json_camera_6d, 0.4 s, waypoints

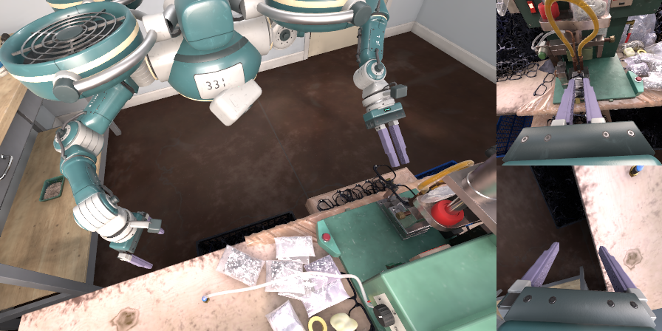R -255 221 621, 15 58 80, -13 81 -57, 80. L 374 -12 572, 29 95 -6, -95 29 -8, 15. Camera 657, -11 -57 -81
{"right": {"position": [-0.255, 0.221, 0.621], "rotation": [0.981, 0.019, -0.194, -0.128, 0.813, -0.568], "gripper": 0.080}, "left": {"position": [0.374, -0.012, 0.572], "rotation": [0.054, -0.082, -0.995, -0.954, 0.289, -0.076], "gripper": 0.015}}

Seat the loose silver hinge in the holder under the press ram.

{"done": true}
